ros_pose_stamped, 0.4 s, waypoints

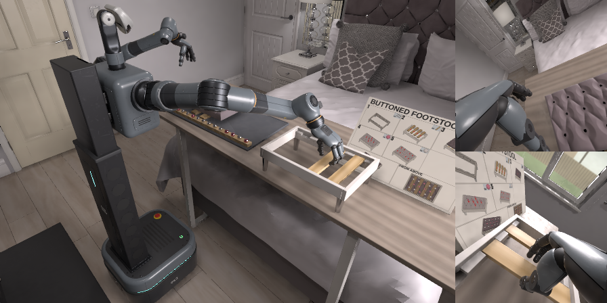R 448 -747 120, 11 0 -99, -1 -100 0, 39, tips 17 19 124, 26 75 125, 6 75 124, -15 75 121. L 554 201 259, -4 -6 -100, -96 -28 6, 96, tips 17 13 122, 29 -106 123, 6 -107 125, -18 -107 121. Base. Camera -467 -1115 767, 59 58 -56, 69 -72 -2
right_pose: {position: {x: 0.4484, y: -0.7471, z: 0.1203}, orientation: {x: -0.998, y: 0.007, z: -0.056, w: 0.000}}
right_gripper: {position: 0.0393}
right_thumb: {thumb_x: 0.0171, thumb_y: 0.0194, thumb_z: 0.1236}
right_index: {index_x: 0.0261, index_y: 0.0751, index_z: 0.1249}
right_middle: {middle_x: 0.0056, middle_y: 0.0754, middle_z: 0.1244}
right_ring: {ring_x: -0.0151, ring_y: 0.0750, ring_z: 0.1207}
left_pose: {position: {x: 0.5541, y: 0.2007, z: 0.2587}, orientation: {x: 0.801, y: -0.598, z: 0.001, w: 0.037}}
left_gripper: {position: 0.0960}
left_thumb: {thumb_x: 0.0169, thumb_y: 0.0126, thumb_z: 0.1220}
left_index: {index_x: 0.0291, index_y: -0.1060, index_z: 0.1235}
left_middle: {middle_x: 0.0056, middle_y: -0.1069, middle_z: 0.1246}
left_ring: {ring_x: -0.0180, ring_y: -0.1070, ring_z: 0.1210}
base: {forward: 0.0000, left: 0.0000, turn_left: 0.000}

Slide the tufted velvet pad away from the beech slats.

right_pose: {position: {x: 0.4486, y: -0.7466, z: 0.1569}, orientation: {x: -0.998, y: 0.007, z: -0.055, w: 0.000}}
right_gripper: {position: 0.0529}
right_thumb: {thumb_x: 0.0171, thumb_y: 0.0119, thumb_z: 0.1236}
right_index: {index_x: 0.0271, index_y: 0.0817, index_z: 0.1249}
right_middle: {middle_x: 0.0056, middle_y: 0.0816, middle_z: 0.1244}
right_ring: {ring_x: -0.0161, ring_y: 0.0815, ring_z: 0.1207}
left_pose: {position: {x: 0.5691, y: 0.1996, z: 0.2371}, orientation: {x: 0.876, y: -0.475, z: 0.002, w: 0.083}}
